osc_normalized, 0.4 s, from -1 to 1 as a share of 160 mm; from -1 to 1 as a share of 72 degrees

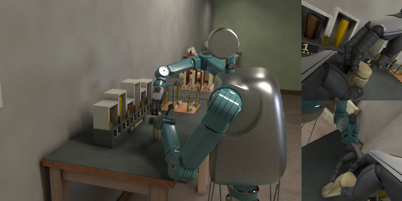R 463 -199 140, 1 -1 -100, 3 100 -1, 35, tips 14 21 124, 21 71 125, 4 72 125. L 466 -196 97, 0 -92 -38, -100 0 0, 38, tips 16 -19 124, 22 -72 126, 4 -72 125. Base. Camera -9 1319 612, 31 -92 -25, -95 -32 1

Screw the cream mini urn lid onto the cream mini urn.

[0.001, 0.010, 0.001, 0.004, 0.002, -0.456, 0.58, 0.000, 0.000, 0.000, 0.000, 0.000, 0.000, 0.000, 0.000, 0.000, 0.000, 0.000, 0.000, 0.000, 0.000, 0.000, 0.52, 0.000, 0.000, 0.000, 0.000, 0.000, 0.000, 0.000, 0.000, 0.000, 0.000, 0.000, 0.000]
